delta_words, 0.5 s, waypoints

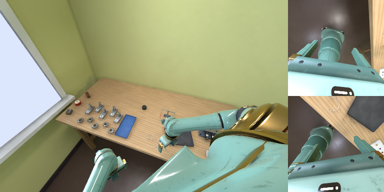R 144 684 296, 0 100 0, 81 0 58, 110. L -150 697 146, 0 100 0, 81 0 58, 110. Head -36 43. Camera 909, 0 68 73, 100 0 0

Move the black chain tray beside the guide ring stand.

R down 111 L down 111
